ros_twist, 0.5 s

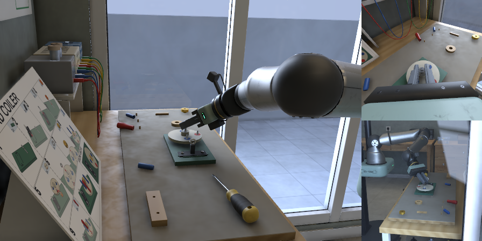R 477 -388 85, 58 -60 -54, -72 -69 -1, 14. Base. Camera 702 558 429, -20 -92 -32, -98 20 3

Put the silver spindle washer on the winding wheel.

twist: {linear: {x: 0.000, y: 0.000, z: -0.006}, angular: {x: 0.00, y: 0.00, z: 0.00}}
gripper: {position: 0.012}
cmd_vel: {linear: {x: 0.000, y: 0.000}, angular: {z: 0.000}}
